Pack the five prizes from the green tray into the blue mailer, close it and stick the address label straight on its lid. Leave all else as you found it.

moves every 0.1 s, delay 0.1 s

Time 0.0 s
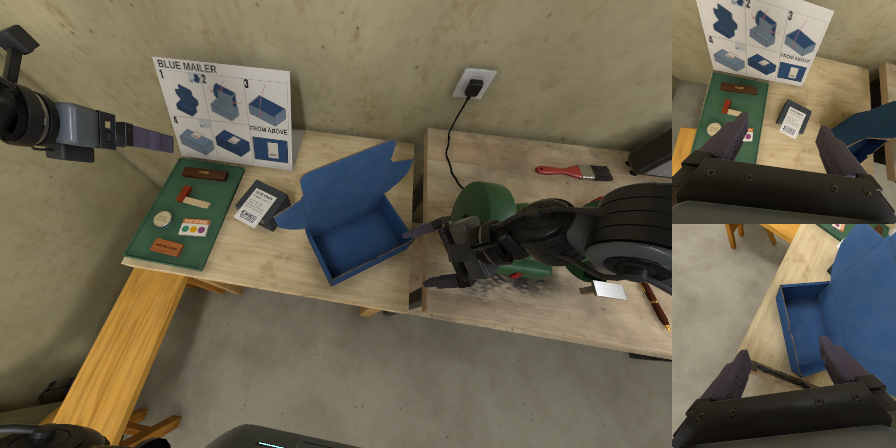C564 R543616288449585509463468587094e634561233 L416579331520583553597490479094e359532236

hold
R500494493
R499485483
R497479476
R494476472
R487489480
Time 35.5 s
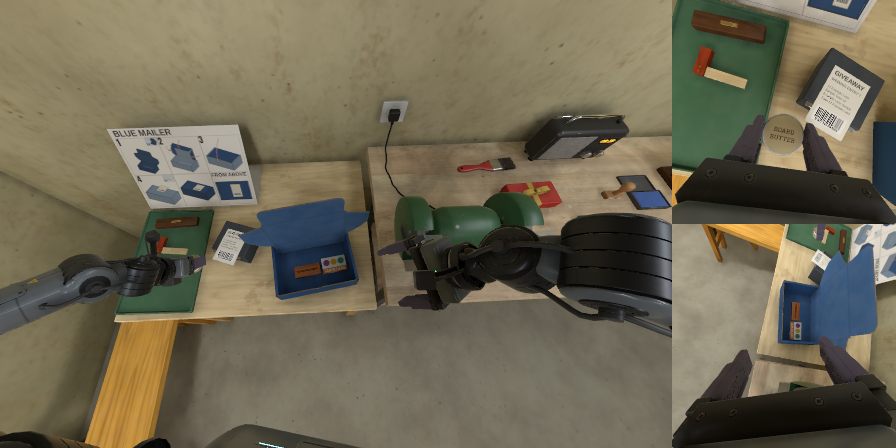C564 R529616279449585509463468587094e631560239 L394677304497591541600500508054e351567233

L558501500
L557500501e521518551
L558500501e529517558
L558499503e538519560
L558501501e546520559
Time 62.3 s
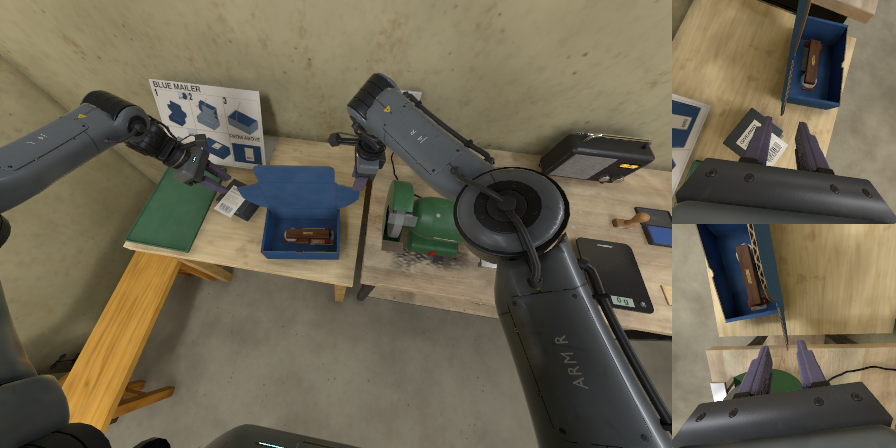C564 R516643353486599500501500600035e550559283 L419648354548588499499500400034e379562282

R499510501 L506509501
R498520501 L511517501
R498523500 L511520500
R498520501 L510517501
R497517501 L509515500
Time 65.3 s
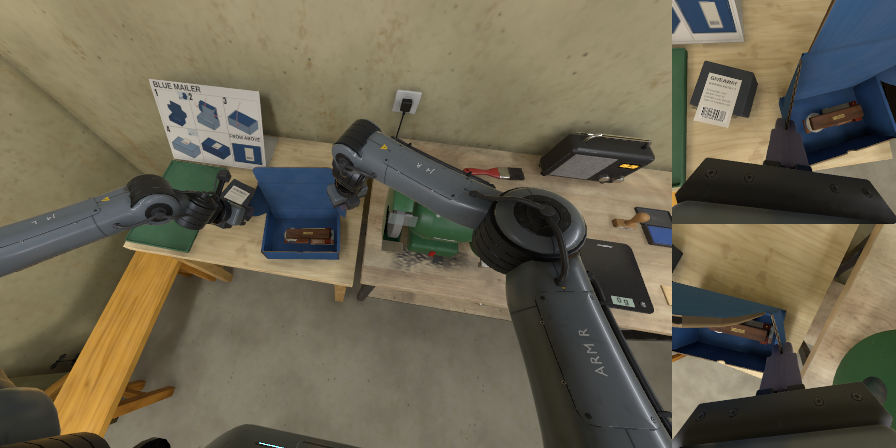C564 R506657341495599515593499536002e562570283 L436660338519587546592501462002e365572265

R490504491506521502500 L513505491507479499500
R490505491508520502500 L513506491508479498500
R491506490510520503500 L512508491510481497500
R491507489511518503500 L511509491511483497500
R495507491510511502500 L508509492510490497500
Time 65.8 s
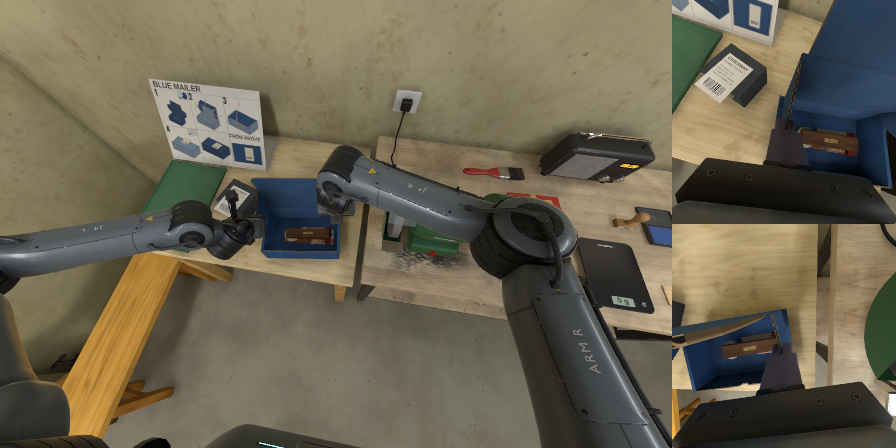C564 R501659335501595532600500497002e564575282 L443663333500577564600500501002e371577273

R498507493508504501500 L504508495508497499500e500504499
R499506494507500500500 L501508495507500500500e499496500
R500506494507500500500 L501508495507501500500e502493504
R500506493507500500500 L502508493507501499500
R500506493507500500500 L501508494507500500500e516495517
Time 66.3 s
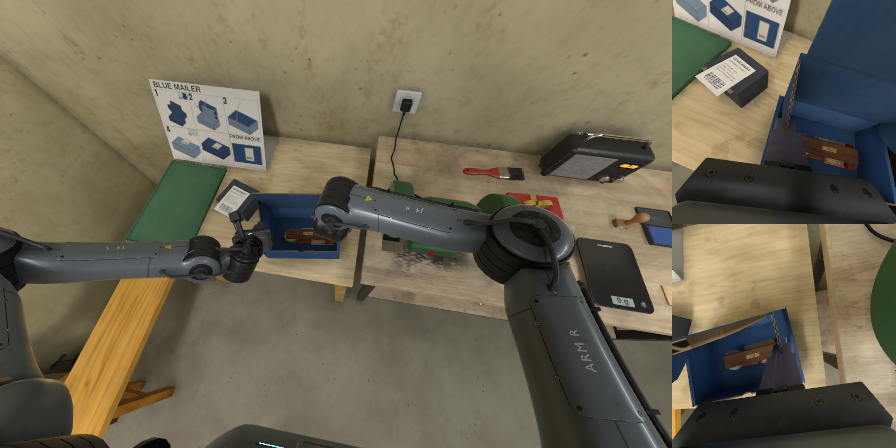C564 R500663331502587549599503490002e567579281 L445667330497564577600496507002e374578276

R500507494507500500500 L501509495506501500500e521502521
R499507495507500500500 L500508496506501500500e520511515
R499507495506500500500 L501508496506501500500e516526507
R500507495506500500500e504511497 L499508495506501500500e514536500
R500507494506499500500 L500508495506501500500e512536496
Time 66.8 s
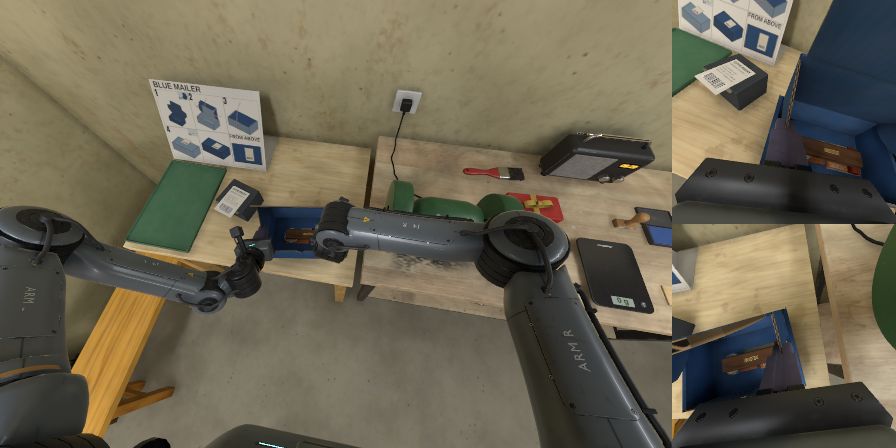C564 R500666329502579561600504491002e568584280 L444671328497552585600495506002e386587284

R500506494506500500500 L501508495506500500500e509536492
R500506496505500500500 L508509493505501499500e498542477
R500505497505500500500 L508508494504501499500e484545459
R499505496504500501500 L499506497504501501500e478537452
R498504497503499500500 L495504499504502502500e484522465
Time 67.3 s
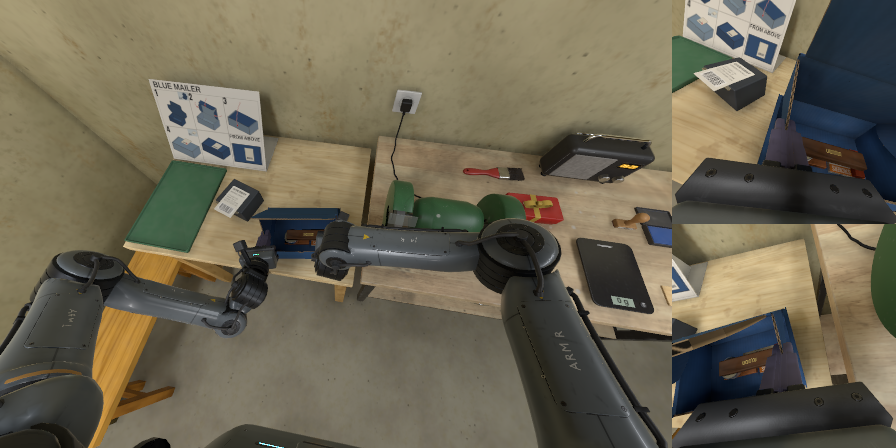C564 R500669327503572569599505491002e569586280 L445674326496543590600493507002e386606274

R498504498503499500500 L496504499505501501500e494515480
R500504498503500500500 L499504499505500500500e501513488
Le501507493
hold
hold
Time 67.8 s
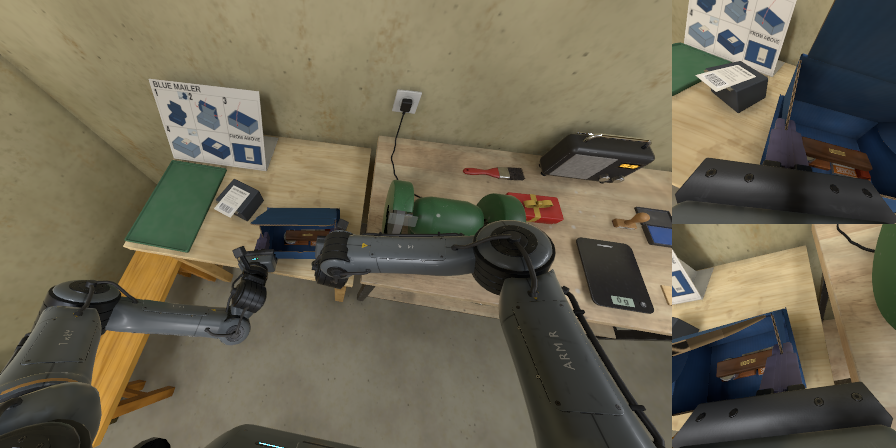C564 R500671326502568573600505492002e568587279 L444676325497538592600494506002e382615263

R500500500500500500514
hold
hold
hold
R500499499
R499491490499500500500
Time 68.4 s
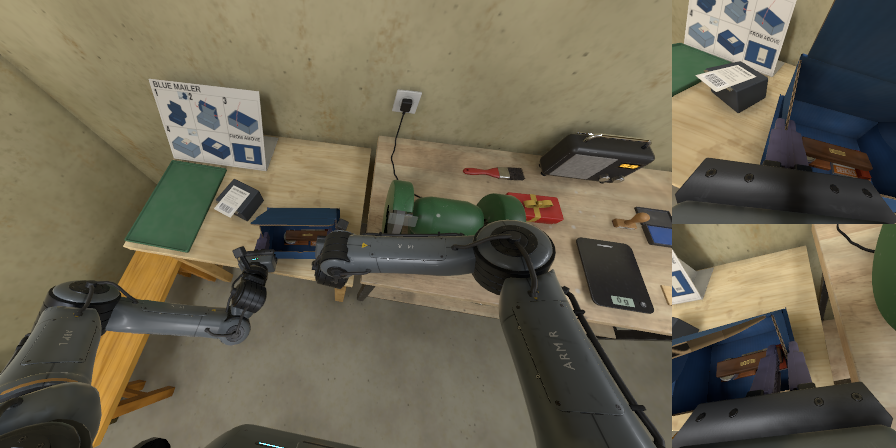C564 R500671326502568573600505492016e568587279 L444676325497538592600494506002e382615262

R497479479498500500494
R491469475495497499500e495499501
R484463476492493498491e485473509
R481460478490492498500e479451512
R480460478488492497491e479440511
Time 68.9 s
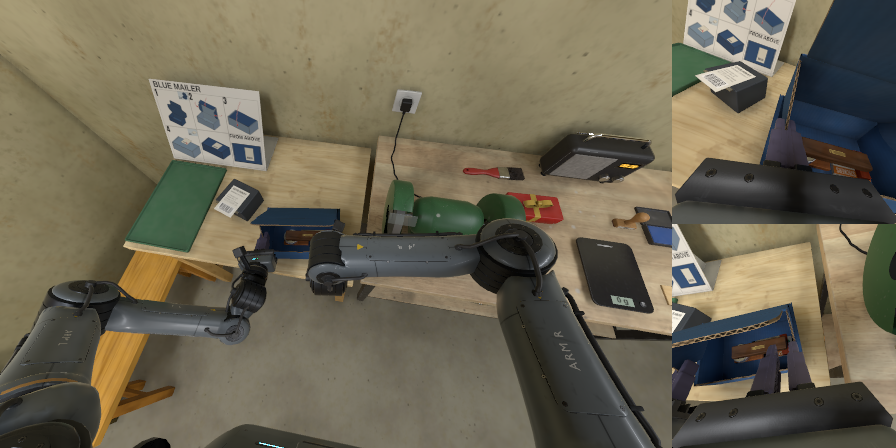C564 R495656314498575567600504499004e564578282 L444676325497538592600494505002e382615262

R477461484487492497500e479439506
R472462492487491497500e478441500
R469468506489492497500e478451496
R467475519490493498500e478473496
R469486525492494499500e479493498
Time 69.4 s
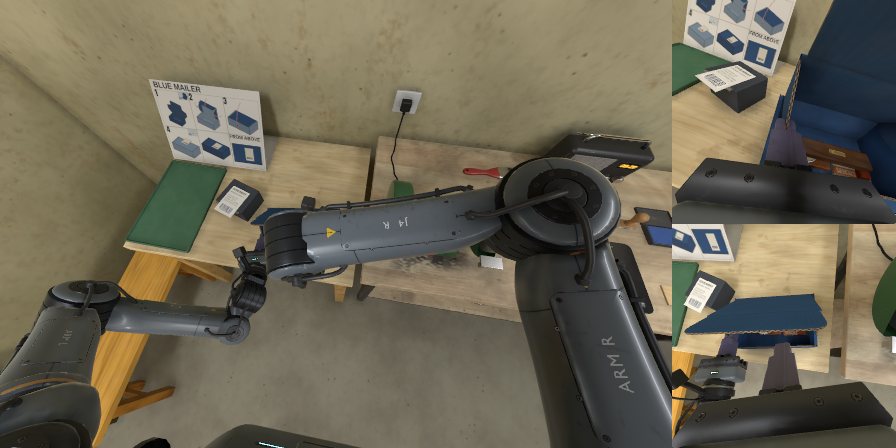C564 R482638310493586550599500513000e554553282 L444676325497538592600494505002e382615262

R474496526495496499500e478500498
R482510518497498500500
R490520507499499500500
R496523497
R498522490
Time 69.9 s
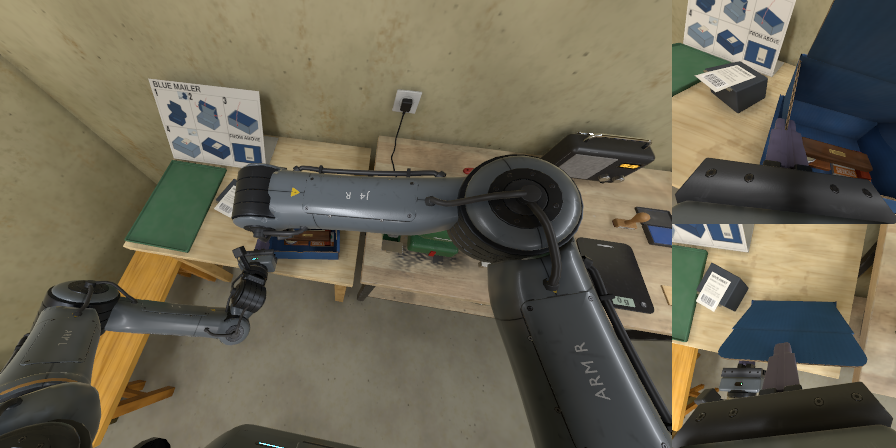C564 R470639321492591541598500520000e544554282 L444676325497538592600494505002e382614262

R500523489
R500526491
R501527495
R501527498
R501526500
